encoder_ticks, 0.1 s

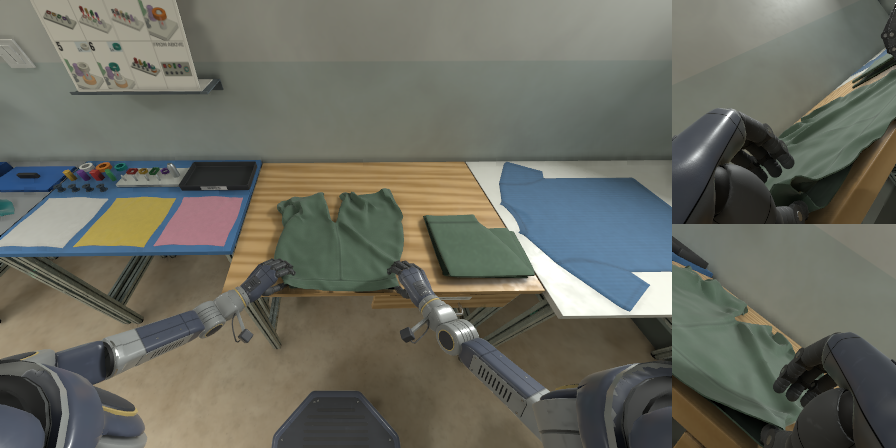R joints 101 39 -133 89 47 12 -13, 471 -179 154, 56 25 -79, 74 26 61, 30, tips 15 25 124, 21 69 125, 4 70 125, -12 70 122, -28 72 109. L joints 71 55 -135 74 36 39 14, 473 151 154, 50 -51 -71, -50 50 -71, 31, tips 15 -24 124, 21 -70 125, 4 -70 125, -12 -70 122, -28 -72 109. Torso joints 628. Base. Head 0 49. Camera 111 0 827, 66 0 -75, 0 -100 0
3192,2492,530,3065,2588,2180,1898,30,15,25,124,21,69,125,4,70,125,-12,70,122,-28,72,109,2860,2669,512,2890,2453,2494,2210,31,15,-24,124,21,-70,125,4,-70,125,-12,-70,122,-28,-72,109,628,0,0,2048,2049,2603

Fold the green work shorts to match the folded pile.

3203,2494,521,3071,2587,2181,1895,30,14,24,124,21,70,125,4,70,125,-13,69,122,-28,72,109,2866,2671,508,2894,2452,2495,2209,31,15,-23,124,21,-70,125,4,-70,125,-13,-70,121,-27,-72,109,628,0,0,2048,2048,2603
